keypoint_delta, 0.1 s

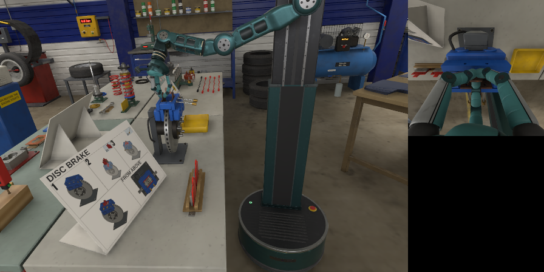R -218 338 1121, 0 100 0, 55 0 83, 0, tips 0 -6 151, 6 3 151, -10 6 152. Base. Camera 656, -3 45 89, 100 6 0

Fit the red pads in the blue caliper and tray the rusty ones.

R500476500478499469520499532t500527480i468481469m536478467
